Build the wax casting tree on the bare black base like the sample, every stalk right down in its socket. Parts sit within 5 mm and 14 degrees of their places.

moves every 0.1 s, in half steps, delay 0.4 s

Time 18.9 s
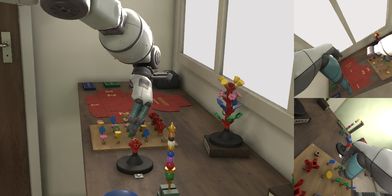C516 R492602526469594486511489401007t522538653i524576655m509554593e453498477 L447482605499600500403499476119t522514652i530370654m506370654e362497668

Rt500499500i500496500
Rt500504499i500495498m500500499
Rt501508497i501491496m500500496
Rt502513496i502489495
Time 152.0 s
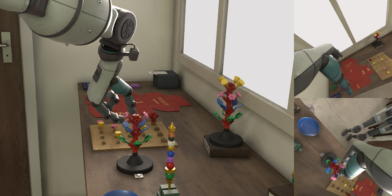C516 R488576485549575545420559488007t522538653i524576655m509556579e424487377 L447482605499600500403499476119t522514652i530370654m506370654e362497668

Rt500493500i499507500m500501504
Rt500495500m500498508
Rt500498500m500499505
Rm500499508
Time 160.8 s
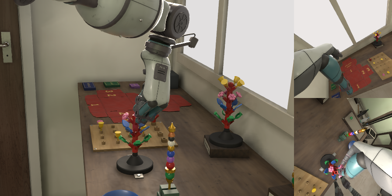C516 R498574478457577546514556419005t521538653i524573655m509555579e439485397 L447482605499600500403499476119t522514652i530370654m506370654e362497668

R498508506
R500508504
hold
hold
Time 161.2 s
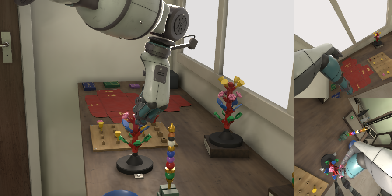C516 R497576478457577546514556419005t521538653i524573655m509555579e439485397 L447482605499600500403499476119t522514652i530370654m506370654e362497668

hold
hold
hold
hold
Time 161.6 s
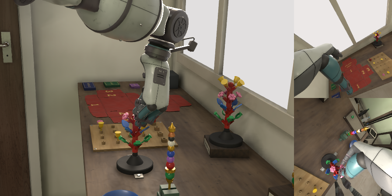C516 R497577479457577546514556419005t521539653i524573655m509555579e439486398 L447482605499600500403499476119t522514652i530370654m506370654e362497668

hold
hold
Rt503512497i502488497m500501500
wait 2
Ri502489496
R500500502t500505499i500495499
Rt499500500i500501500
Rt500499500
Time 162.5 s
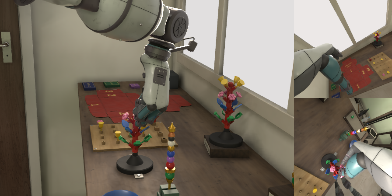C516 R497577479457577546514556419006t522538653i524573655m509556579e439486398 L447482605499600500403499476119t522514652i530370654m506370654e362497668

Rt500499500
Rt500499500i500500499
Rt500498500i499502500
Rt500494500i499507500m500499502
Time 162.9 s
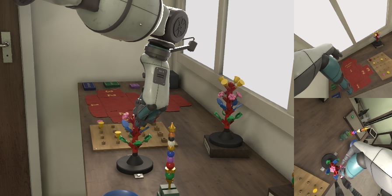C516 R497577479457577546514556419008t522538653i524575656m509556579e439486398 L447482605499600500403499476119t522514652i530370654m506370654e362497668

Rt500492500i499510500m500501505
Rt500495500i499507500m500500506
Rt500499500m500497507
Rt500502500m500497506
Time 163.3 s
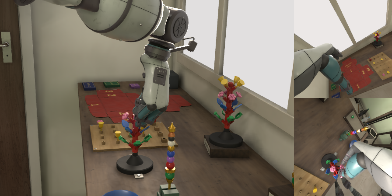C516 R497577479457577546514556419010t522535653i524576655m509556579e439486398 L447482605499600500403499476119t522514652i530370654m506370654e362497668

Rt500503500m499500506
R500494494t500502500i500499499m499502505
R503486488m500500503
R504470478498506500500m500500502
